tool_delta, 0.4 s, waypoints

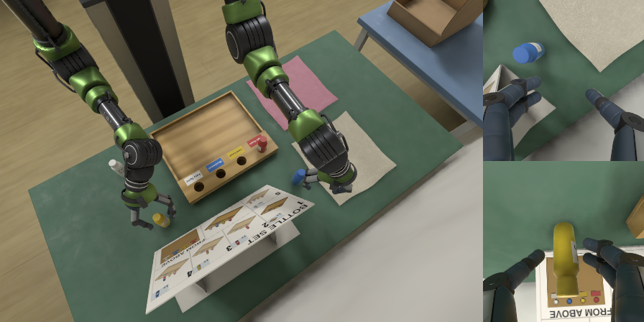R -244 792 138, 29 85 -43, 83 0 56, 51, tips 0 -34 145, 12 34 146, -12 34 147. L 245 716 220, 0 100 0, 95 0 -30, 60, tips 0 39 146, 12 -38 146, -12 -38 146. Base. Camera 844, 1 92 39, 100 -1 0

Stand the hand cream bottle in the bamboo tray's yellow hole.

R496500499500563500501t500500500i500500500m500500500 L500500500500500500501t500500499i500499500m500499500 B500500500
